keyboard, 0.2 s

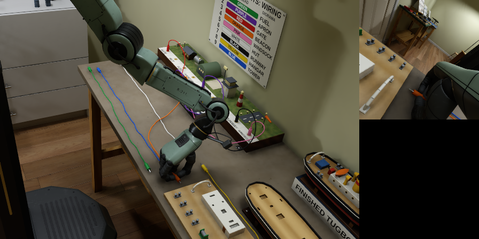R 81 919 896, -3 100 -3, -88 -4 -47, 0, tips 22 42 128, 24 69 130, 8 53 89, -13 49 79. Base. Camera 916, 6 60 79, 99 -10 0

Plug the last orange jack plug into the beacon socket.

> thumb 1 10 -5 index 2 -9 -6 middle 0 0 -2 ring 0 0 -2
